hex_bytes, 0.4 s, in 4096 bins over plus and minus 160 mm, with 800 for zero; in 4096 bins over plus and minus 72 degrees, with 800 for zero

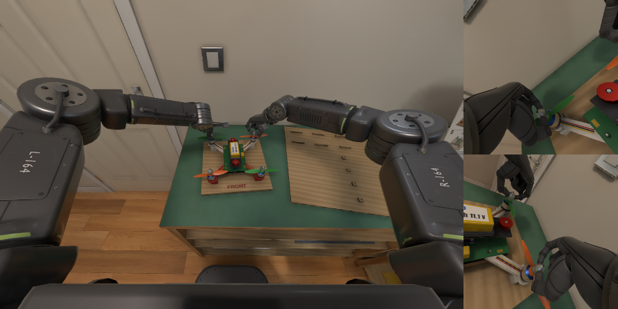R 100 473 516, 0 100 -1, -65 0 76, 4, tips 13 26 90, 19 50 91, 6 37 54, -8 34 48, -18 34 44. L -94 474 501, 0 100 0, 9 0 -100, 5, tips 15 -26 91, 15 -50 92, 5 -37 53, -8 -34 48, -18 -34 44. Base. Head 0 50. Camera 565, 0 77 64, 100 0 0

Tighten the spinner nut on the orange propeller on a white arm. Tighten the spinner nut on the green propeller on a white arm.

8008008007FF801833FFF8058048057FF7F980380080D7F07F48097F77FE80D7F28017FE8057FE7FF839FFF8008008008008008008008008008037EF7F0800800800800800800800800
